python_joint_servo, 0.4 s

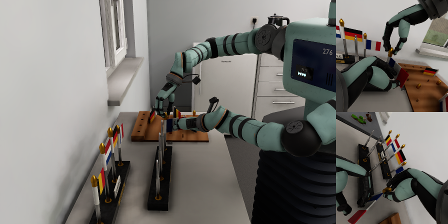R joints 22 77 -24 121 75 -67 50, 452 -320 167, 0 0 -100, 96 26 0, 12, tips 13 27 105, 20 53 106, 5 51 106. L joints 63 -2 -78 72 13 -34 136, 391 -300 116, -20 -83 -53, -97 23 0, 13, tips 13 -27 104, 18 -52 105, 4 -52 105. Torso joints 272. Base. Camera 841 601 589, -37 -85 -38, -92 40 -1
right.servo_j([0.386, 1.341, -0.414, 2.105, 1.310, -1.165, 0.875])
right.gripper.move(0.012)
right.move_thumb(0.013, 0.027, 0.105)
right.move_index(0.020, 0.053, 0.106)
right.move_middle(0.005, 0.051, 0.106)
left.servo_j([1.094, -0.028, -1.368, 1.264, 0.227, -0.594, 2.366])
left.gripper.move(0.013)
left.move_thumb(0.013, -0.027, 0.104)
left.move_index(0.018, -0.052, 0.105)
left.move_middle(0.004, -0.052, 0.105)
torso.move(0.272)
base.move(0.000, 0.000, 0.000)

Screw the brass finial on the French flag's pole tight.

right.servo_j([0.396, 1.317, -0.429, 2.128, 1.237, -1.247, 1.060])
right.gripper.move(0.000)
right.move_thumb(0.014, 0.043, 0.099)
right.move_index(0.019, 0.045, 0.103)
right.move_middle(0.005, 0.043, 0.103)
left.servo_j([1.095, -0.028, -1.368, 1.262, 0.228, -0.593, 2.365])
left.move_thumb(0.013, -0.027, 0.105)
